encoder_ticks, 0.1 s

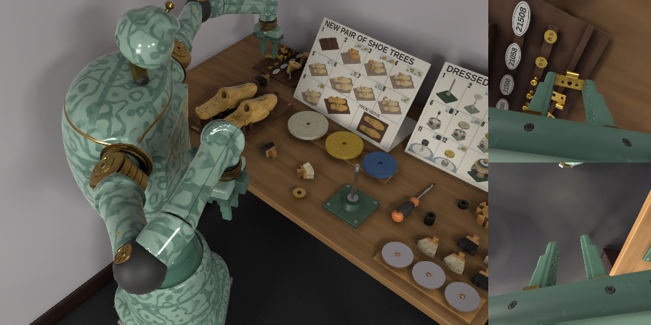R joints 127 64 -88 134 -106 126 -139, 325 -248 1118, 0 0 -100, 21 98 -1, 30. L joints 60 91 -71 59 127 -87 55, 313 733 894, 1 0 -100, -89 45 -1, 37. Torso joints 303. Base. Camera 501 -951 1982, -13 70 -71, 99 13 -6
3489,2773,1046,3570,841,3478,467,30,2725,3088,1246,2720,3492,1056,2675,37,303,0,0,2048

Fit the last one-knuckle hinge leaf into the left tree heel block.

3489,2773,1046,3570,841,3478,467,30,2727,3089,1248,2721,3493,1049,2678,27,303,0,0,2048
